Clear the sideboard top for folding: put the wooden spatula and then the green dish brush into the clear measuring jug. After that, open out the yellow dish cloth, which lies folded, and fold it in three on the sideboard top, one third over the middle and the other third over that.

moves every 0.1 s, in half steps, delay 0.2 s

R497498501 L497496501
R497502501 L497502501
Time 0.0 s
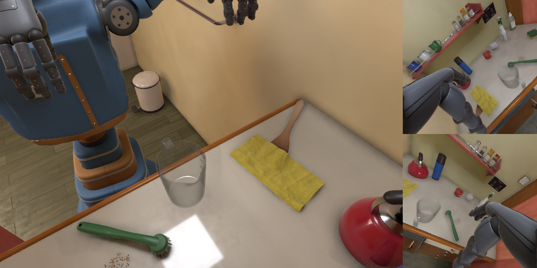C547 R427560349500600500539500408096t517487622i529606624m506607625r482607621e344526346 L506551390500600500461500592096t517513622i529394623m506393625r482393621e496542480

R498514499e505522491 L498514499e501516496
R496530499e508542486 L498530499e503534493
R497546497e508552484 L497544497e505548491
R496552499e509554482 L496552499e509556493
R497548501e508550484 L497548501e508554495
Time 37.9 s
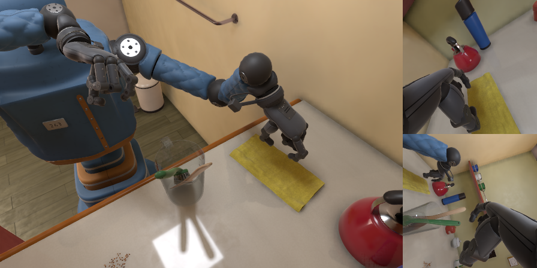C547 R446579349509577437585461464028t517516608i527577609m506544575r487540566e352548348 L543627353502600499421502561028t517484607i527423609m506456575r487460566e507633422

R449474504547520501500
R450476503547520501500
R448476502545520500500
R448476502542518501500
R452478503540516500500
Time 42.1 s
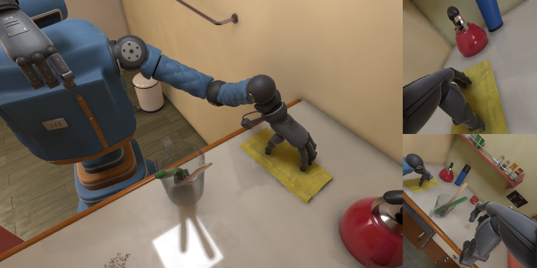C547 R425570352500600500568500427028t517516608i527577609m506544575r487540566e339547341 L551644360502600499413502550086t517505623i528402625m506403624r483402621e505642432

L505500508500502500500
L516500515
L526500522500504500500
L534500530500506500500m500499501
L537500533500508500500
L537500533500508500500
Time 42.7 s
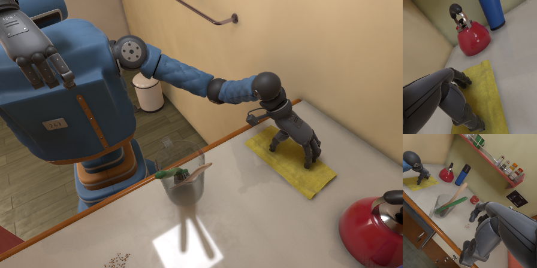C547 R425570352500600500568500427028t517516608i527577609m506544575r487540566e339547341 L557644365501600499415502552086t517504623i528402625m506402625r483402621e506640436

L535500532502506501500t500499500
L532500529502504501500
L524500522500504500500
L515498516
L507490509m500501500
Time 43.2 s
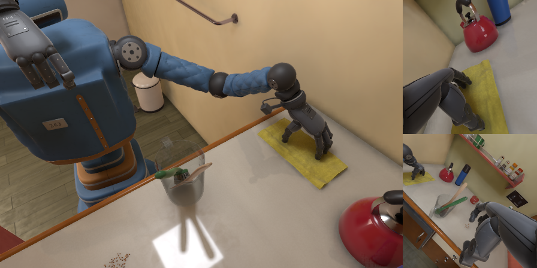C547 R425570352500600500568500427028t517516608i527577609m506544575r487540566e339547341 L566644372502600499418502557085t517503623i528402625m506402625r483402621e507638440

L500480504
L497466501500498500500t500501500m500501499
L497456501500496500500
L497460503500496500500
L497472503500496500500
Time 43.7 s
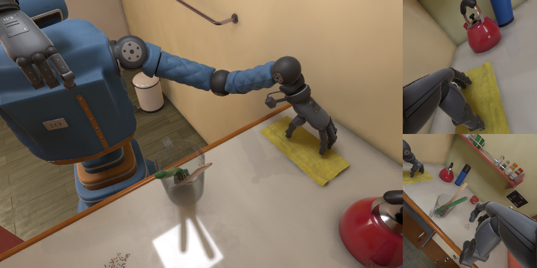C547 R425570352500600500568500427028t517516608i527577609m506544575r487540566e339547341 L567639373501600499417501556085t517504623i528402625m506403624r483402621e509634439

L497484501
hold
hold
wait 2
L501496498501494498500t500496500i500503500m500503500r500503500
L507498494501486498500t500491500i499508500m500509500r501508500
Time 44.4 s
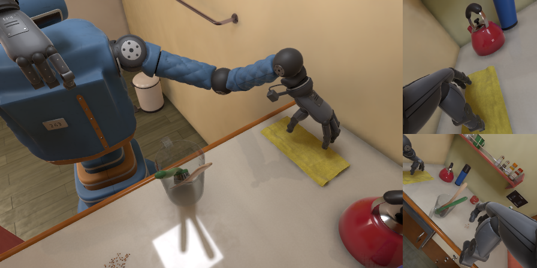C547 R425570352500600500568500427028t517516608i527577609m506544575r487540566e339547341 L567635373501600499416501554085t517504623i528402625m506403624r483402621e509632438

L511498489500478500500t500488500i499512500m500513500r501512500
L511498487500474500500t500488500i499511500m500512500r501512500
L513498488501474498500t500488500i499511500m500512500r501512500
L513498488501474498500t500489500i499511500m500512500r501512500
L513498488498474499500t500490500i499512500m500512500r501512500
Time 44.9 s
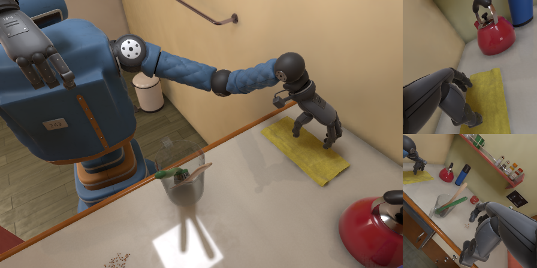C547 R425570352500600500568500427028t517516608i527577609m506544575r487540566e339547341 L570636370501600500408501539058t517491624i527416625m506417624r484416621e509631432

L511500487498474499500t500491500i499512500m500511500r501512500
L511500487501474498500t500491500i499506500m500505500r500505500
L513498488501474498500t500501500i500502500m500500501r500504500
L513498488501474498500t501492498i499507498m500503499
L511498489500474500500t500499500i500502500m500502500
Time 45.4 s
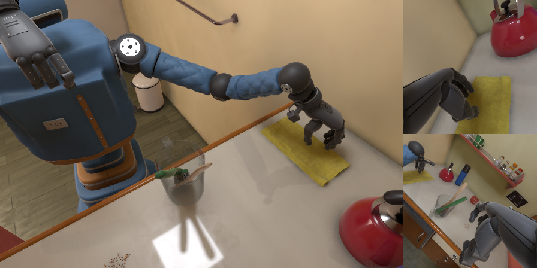C547 R425570352500600500568500427028t517516608i527577609m506544575r487540566e339547341 L574636366502600500401502516028t517476624i525431625m506432624r485431621e508629423

L511498489500474500500t500494499i500504499m500502499
L513498488501472498500t501485496i499508498m500505499
L513500488501472498500t500499500i500501500m500501500
L511500487499474497500t500504502i500496501m500499501
L513498488499474497500m500497501
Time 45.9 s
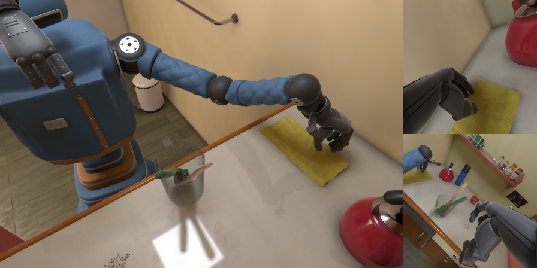C547 R425570352500600500568500427028t517516608i527577609m506544575r487540566e339547341 L579637363502600501401502490011t518466621i525440623m506436624r486433621e506623412

L513498488500474500500
L511498489500478500500
L507498492501482498500
hold
hold
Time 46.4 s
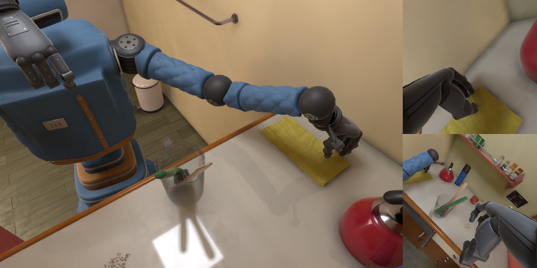C547 R425570352500600500568500427028t517516608i527577609m506544575r487540566e339547341 L583638359502600501406502467023t517473624i525434624m506433625r486433621e503613402

L497496503
hold
hold
hold
hold
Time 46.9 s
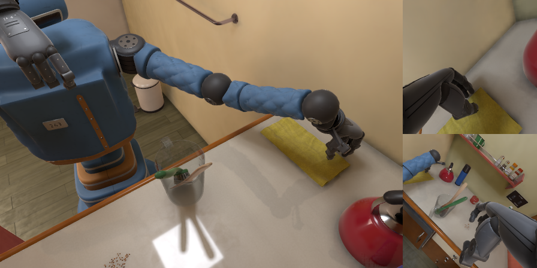C547 R425570352500600500568500427028t517516608i527577609m506544575r487540566e339547341 L583638359502600501406503465023t517473624i525434624m506433625r486433621e503613401

L494496504
hold
L494498504
hold
hold
hold
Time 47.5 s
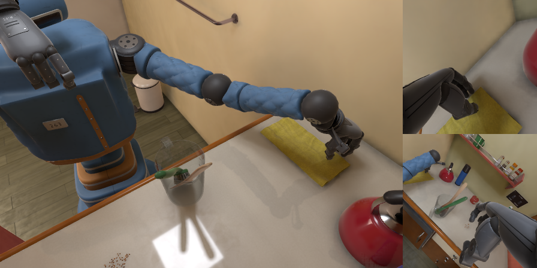C547 R425570352500600500568500427028t517516608i527577609m506544575r487540566e339547341 L583638359502600501406503465023t517473624i525434624m506433625r486433621e503613402

L494510504498498499500t500501500i500498500m500499500r500499500
L492524504
L492528504
L495522502
L495512502
hold
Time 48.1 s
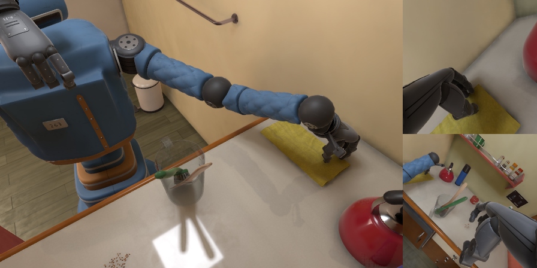C547 R425570352500600500568500427028t517516608i527577609m506544575r487540566e339547341 L583643359503600501407503464025t517474624i525432624m506432625r486432621e503618403

Lt500501500
hold
Lt500497500i500502500m500503500r500503500
Lt500495500i500504500m500505500r500506500
Lt500495500i500504500m500505500
Lt500495500i500504500m500505500r501506500
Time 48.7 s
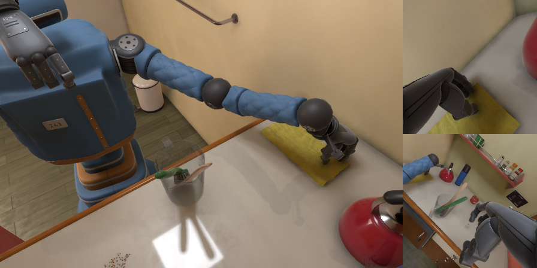C547 R425570352500600500568500427028t517516608i527577609m506544575r487540566e339547341 L583644359503600500407503464023t517472624i525433624m506434625r486434621e503619403

Lt500495500i500504500m500505500r501506500
Lt500495500i500505500m500505500r501506500
Lt500495500i500505500m500505500r501506500
Lt500494500i500505500m500505500r501506500
Lt500494500i500505500m500506500r501506500
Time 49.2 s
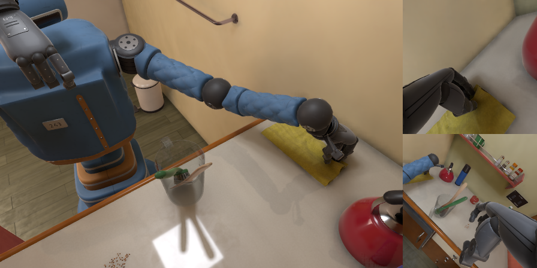C547 R425570352500600500568500427028t517516608i527577609m506544575r487540566e339547341 L583644359503600500407503464008t517465624i525440625m506442625r487443621e503619403

Lt500493499i500505500m500506499r501506499
Lt500497499i499506500m500502499
Li499506500
Li499507498r500501500
Lt500493498i500503498m500503499
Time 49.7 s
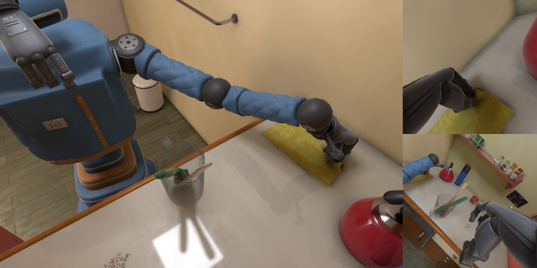C547 R425570352500600500568500427028t517516608i527577609m506544575r487540566e339547341 L583644359503600501407503464000t517462624i524446626m506445625r487452621e503619403

Lt501489497i500505498m500504499
Lt501485495i499507497m500505498
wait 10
L497498503
L494490500
L490480498
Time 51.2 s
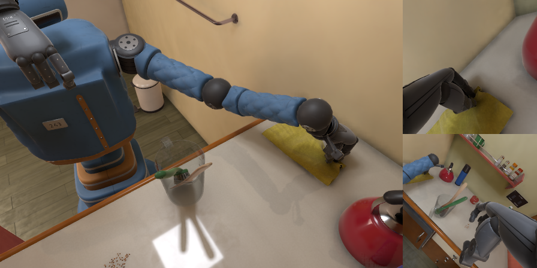C547 R425570352500600500568500427028t517516608i527577609m506544575r487540566e339547341 L583644359503600501407503464000t517462624i524446625m506446625r487452621e503619403

L487472495501500498500
L488470498
L492480499
hold
hold
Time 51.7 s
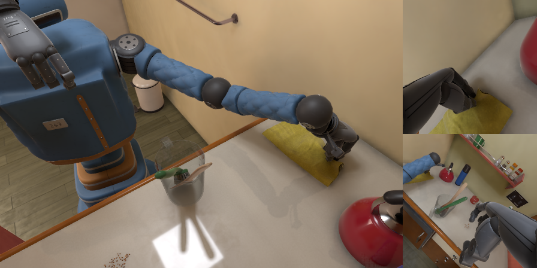C547 R425570352500600500568500427028t517516608i527577609m506544575r487540566e339547341 L581639358503600501407503464000t517462624i524446625m506446625r487452621e503617402

L495496502
hold
hold
L500504504
L504512508
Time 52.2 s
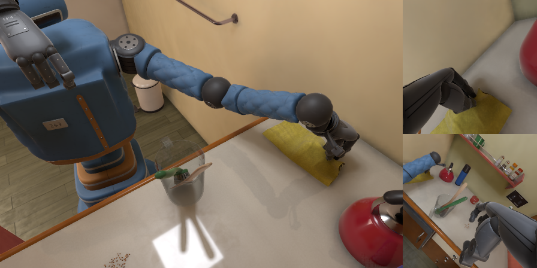C547 R425570352500600500568500427028t517516608i527577609m506544575r487540566e339547341 L581639358503600501407503464000t517462624i524446625m506446625r487452621e503617402

L504516508
L502514505
L500512504
L499510504
L499504504500500500500
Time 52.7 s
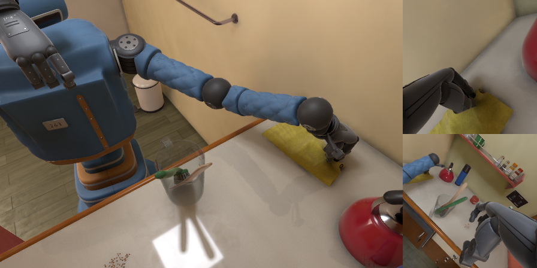C547 R425570352500600500568500427028t517516608i527577609m506544575r487540566e339547341 L583643359503600501407503464000t517462624i524446625m506446625r487452621e503618403

hold
hold
Lt501487496m500504498
Lt501493498i500503499m500500499r500495501
Lt500504499i501493499m500492499r499486501
Lt500512500i501487500m500487500r498483500
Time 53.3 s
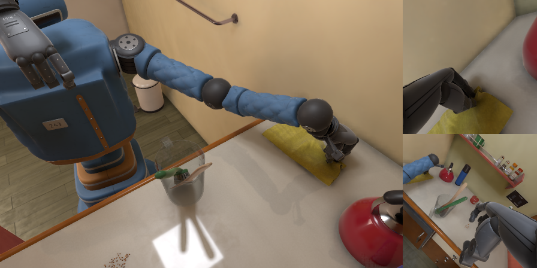C547 R425570352500600500568500427028t517516608i527577609m506544575r487540566e339547341 L583644359503600501407503464000t517462624i524446625m506446625r487451621e503618403

Lt500514500i501486500m500488500r499489499
L495498502t500513500i501488500r499492499
Lt500510499i501492499
hold
Lt500505500
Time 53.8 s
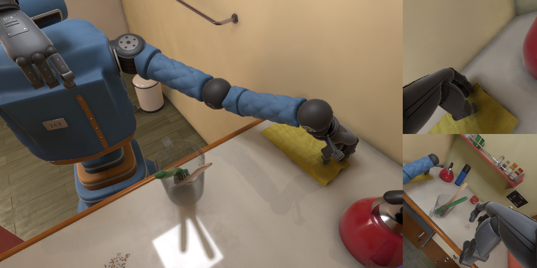C547 R425570352500600500568500427028t517516608i527577609m506544575r487540566e339547341 L583644359503600501407503464027t517475623i526430624m506432624r486433621e503618403

Lt500495500i500501500m500501500r500503500
Lt501482497i499508499m500504499
Lt503469491i499515497m500508498
Lt504468487i499517495m500508497
L495496502500500500500t502483493i499510497r500502500
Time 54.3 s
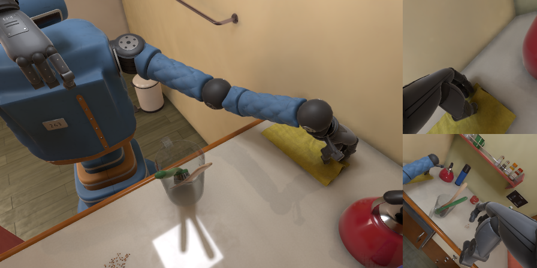C547 R425570352500600500568500427028t517516608i527577609m506544575r487540566e339547341 L583644359503600501407503464008t518461620i525436623m506436623r486435621e503619403

Lt501497500i500505499m500503500r500503500
Lt500503503i500502501m500501501r500503500
Lt500506503i500501501r500503500
L497496501t499506503r500504500
Lt499505502i500499500
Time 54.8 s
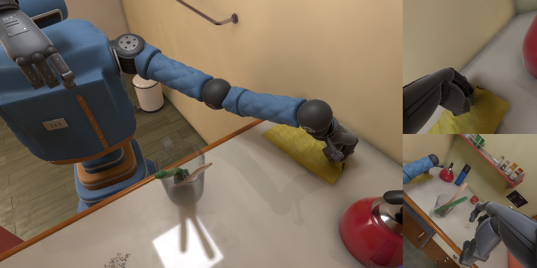C547 R425570352500600500568500427028t517516608i527577609m506544575r487540566e339547341 L583644359503600501407503464000t518456620i525439623m506440623r486439621e503619403

Lt499505502i500498501m500500501
Lt500504502
Lt500504501
L497496503r500501500
L496492505r500502500
L493486506
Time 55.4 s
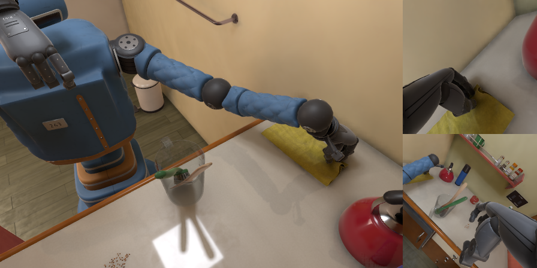C547 R425570352500600500568500427028t517516608i527577609m506544575r487540566e339547341 L583644359503600501407503464009t517464623i525437624m506440624r486442621e503618403

L490480509t500501501
L488476515t500507501i500498500m500495500r499491500
L487476517t500509500i500495500m500492500r499490500
L488478515t500508500r499490500
hold
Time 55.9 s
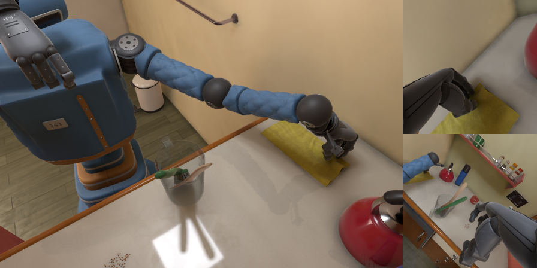C547 R425570352500600500568500427028t517516608i527577609m506544575r487540566e339547341 L582641361503600501407503464015t517468623i525436624m506437624r486439621e504619405

hold
hold
hold
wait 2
L497494501
hold
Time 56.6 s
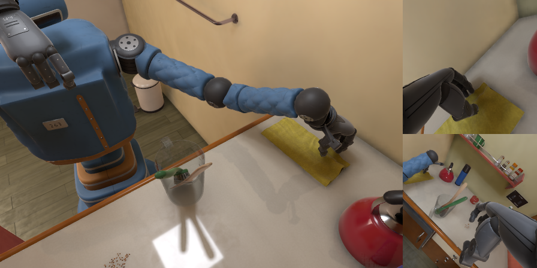C547 R425570352500600500568500427028t517516608i527577609m506544575r487540566e339547341 L581639362503600501407503464026t517474623i525432624m506432624r486432621e504620406

L497496501
hold
hold
L492500510500498500500t500499500
L489504517500494500500t500497500i500501500r500502500
L490506522500492500500t501490498i500504499m500502499
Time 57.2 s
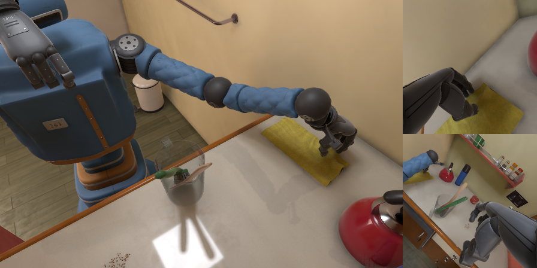C547 R425570352500600500568500427028t517516608i527577609m506544575r487540566e339547341 L581639362503600501407503464026t517474623i525432624m506432624r486432621e504620406

L490508522500492500500t500498500i500501500m500500501
L491510518500494500500t500493498i500504499m500502500
L494512511t499504501i500499501m500501501
L494510504m500501500
L495510502
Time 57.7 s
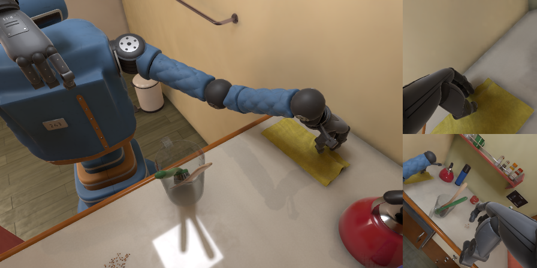C547 R425570352500600500568500427028t517516608i527577609m506544575r487540566e339547341 L579642367503600501409503459016t517467622i525436624m506433624r486434621e505625410

hold
L497498501
Lt500501500
hold
Lt500498500i500503500m500503500r500502500
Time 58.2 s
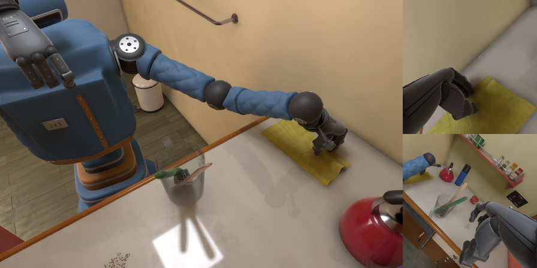C547 R425570352500600500568500427028t517516608i527577609m506544575r487540566e339547341 L579644367502600502409503459022t516472623i525434625m506434625r486434621e505626410

Lt500496500i499506500m500505500r500504500
Lm500505500
Lt500496500i499506500m500505500r500504500
Lt500496500i499506500m500505500r500504500
Lt500496500i499506500m500505500r500504500
Lt500496500i499507499m500505500r500504500
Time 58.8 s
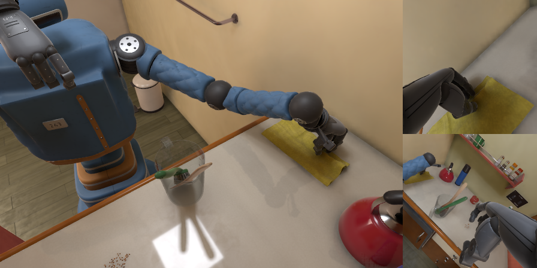C547 R425570352500600500568500427028t517516608i527577609m506544575r487540566e339547341 L579644367503600502409503459011t516468623i525441625m506440625r486438621e505626410

Lt500496500i499507499m500505500r500504500
Lt500495500i499506499m500506500r500504500
Lt500494500i500505499m500506500r500504500
Lt500493499m500507499r500504500
Lt500495498m500503498r501507500
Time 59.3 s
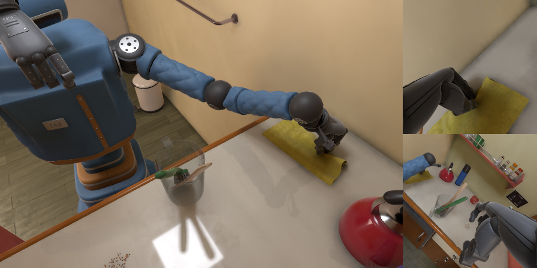C547 R425570352500600500568500427028t517516608i527577609m506544575r487540566e339547341 L579644367503600502409503459000t517464624i524449625m506447626r487445621e505626410

Lt501490497i499506498m500504498
Lt501486496i499509497m500505497
Lt501486496
hold
hold
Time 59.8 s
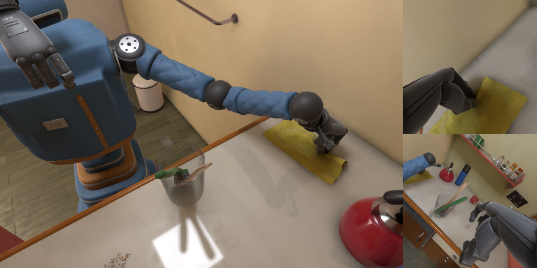C547 R425570352500600500568500427028t517516608i527577609m506544575r487540566e339547341 L579644367502600502409503459000t517463624i524449625m506449625r487452621e505626410

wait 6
L494488500
L490480498
L489474496e501486496
L489472496499498497500
L492480499
L496492500500500500500
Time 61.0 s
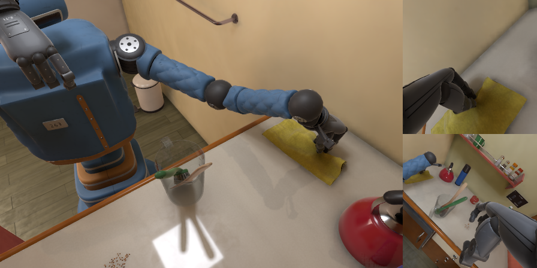C547 R425570352500600500568500427028t517516608i527577609m506544575r487540566e339547341 L578640366503600502409503458000t516463624i524449625m506450625r487452621e505624410

hold
hold
hold
hold
hold
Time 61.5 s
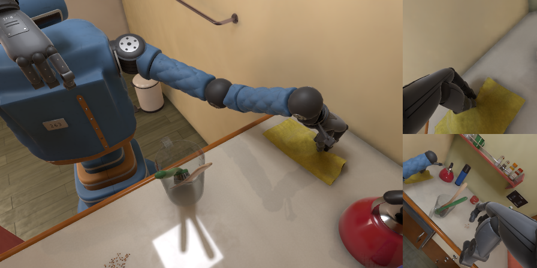C547 R425570352500600500568500427028t517516608i527577609m506544575r487540566e339547341 L577639366503600501409503458000t516463624i524449625m506450625r487452621e505623410

hold
L489486496501502498500
L478476490501504496500
L468464484504506495500
L461458479504506495500
L465460480501504496500
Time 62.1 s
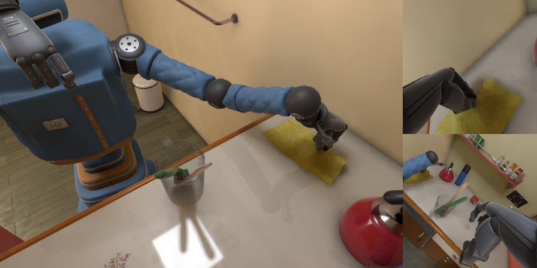C547 R425570352500600500568500427028t517516608i527577609m506544575r487540566e339547341 L575636364505600502409505460000t516463624i524449625m506450625r487452621e505623409

L474472488501504498500
L487484495
hold
hold
hold
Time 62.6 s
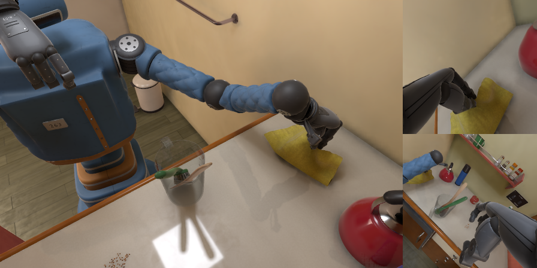C547 R425570352500600500568500427028t517516608i527577609m506544575r487540566e339547341 L569629360507600504407508463000t516463624i524449625m506450625r487452621e504622407

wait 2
L496496500501500498500
L502502505500498500500
L512512513499496502500
L525520520499496504500
L531526525496494505500
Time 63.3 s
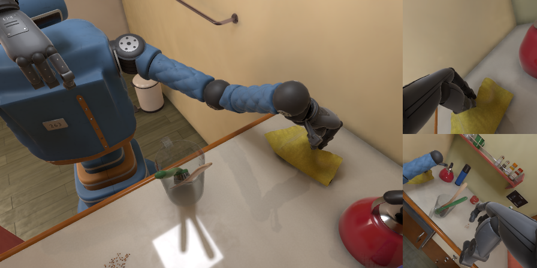C547 R425570352500600500568500427028t517516608i527577609m506544575r487540566e339547341 L570631361506600504408507462000t516463624i524449625m506450625r487452621e504623407

L531530525496494505500
L528532521497496503500
L523530517
L516526515500498500500
L507518509
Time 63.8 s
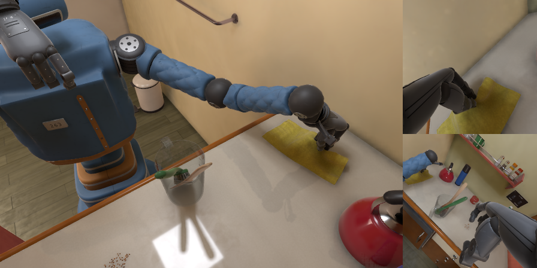C547 R425570352500600500568500427028t517516608i527577609m506544575r487540566e339547341 L579640367503600501409503458000t516463624i524449625m506450625r487452621e505623410

L500506504
hold
hold
Lt502488496i499507497m500503498r500499500
Lt501496498i500498500m500496499r499492501
Lt501505499i501489500m500488500r499489500
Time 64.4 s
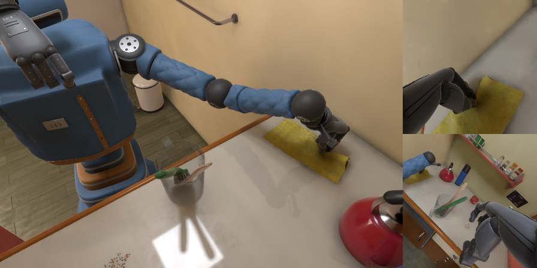C547 R425570352500600500568500427028t517516608i527577609m506544575r487540566e339547341 L580643368503600502409503458000t516463624i524450625m506450625r487452621e505624410

Lt501508499i501487500m500487500r499487500
Lt501509500i501485500m500490501r499489500
Lt500505500i501492499
Li500498500m500498500r500497500
hold
